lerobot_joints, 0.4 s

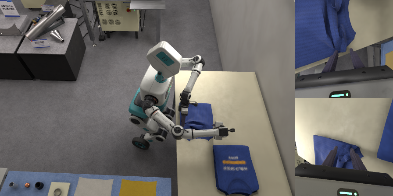R joints 94 30 -83 50 -63 97 -171, 573 -169 880, -15 48 -87, 24 -83 -50, 50. L joints 123 -6 -101 98 -71 51 117, 331 -199 879, 13 -39 -91, 23 -88 41, 46. Torso joints 205. Base. Camera 393 -1058 2446, -22 52 -83, 93 36 -2
{"right_j1.pos": 94.4, "right_j2.pos": 29.6, "right_j3.pos": -82.6, "right_j4.pos": 50.3, "right_j5.pos": -63.0, "right_j6.pos": 97.1, "right_j7.pos": -171.0, "right_grip.pos": 39, "left_j1.pos": 122.8, "left_j2.pos": -5.7, "left_j3.pos": -101.3, "left_j4.pos": 98.2, "left_j5.pos": -70.7, "left_j6.pos": 51.4, "left_j7.pos": 116.8, "left_grip.pos": 36, "t1.pos": 205.3, "forward.pos": 0.0, "left.pos": 0.0, "turn_left.pos": 0.0}

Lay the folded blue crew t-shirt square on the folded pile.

{"right_j1.pos": 98.4, "right_j2.pos": 28.8, "right_j3.pos": -83.6, "right_j4.pos": 56.8, "right_j5.pos": -63.8, "right_j6.pos": 96.0, "right_j7.pos": -163.7, "right_grip.pos": 55, "left_j1.pos": 125.7, "left_j2.pos": -1.0, "left_j3.pos": -98.0, "left_j4.pos": 101.5, "left_j5.pos": -66.0, "left_j6.pos": 57.3, "left_j7.pos": 115.5, "left_grip.pos": 54, "t1.pos": 204.6, "forward.pos": 0.0, "left.pos": 0.0, "turn_left.pos": 0.0}
